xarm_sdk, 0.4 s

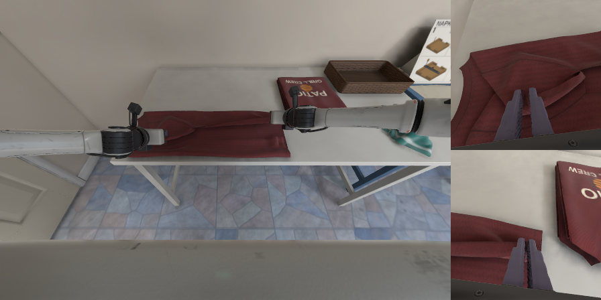R 662 -232 836, 74 0 -67, 0 -100 0, 6. L 555 262 846, 72 0 -70, 0 -100 0, 13. Base. Head 0 55. Camera 142 0 1312, 57 0 -82, 0 -100 0
right.set_servo_cartesian([662.1, -232.1, 836.1, 180.0, -48.0, -0.2])
right.set_gripper_position(39)
left.set_servo_cartesian([555.1, 261.6, 845.6, -179.8, -45.9, -0.3])
left.set_gripper_position(87)
base.move(0.0, 0.0, 0.0)
head.move(0.0, 54.9)

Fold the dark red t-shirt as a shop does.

right.set_servo_cartesian([655.5, -233.6, 834.2, 180.0, -48.0, -0.2])
right.set_gripper_position(79)
left.set_servo_cartesian([546.1, 262.5, 843.7, -179.8, -45.4, -0.3])
left.set_gripper_position(67)
